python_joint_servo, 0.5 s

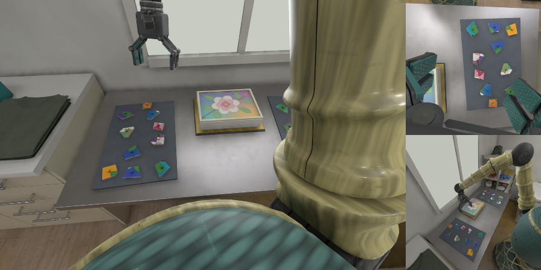R joints 158 0 -2 103 13 -67 35, 666 -194 1137, -19 20 -96, 69 72 1, 112. Torso joints 586. Base. Head -32 50. Camera 116 -41 1430, 55 -34 -77, -52 -85 0
arm.servo_j([2.765, -0.008, -0.043, 1.803, 0.234, -1.175, 0.608])
arm.gripper.move(0.112)
torso.move(0.586)
base.move(0.000, 0.000, 0.000)
head.move(-0.550, 0.872)

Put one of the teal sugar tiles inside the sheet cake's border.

arm.servo_j([2.763, 0.124, -0.211, 1.810, 0.099, -1.150, 0.474])
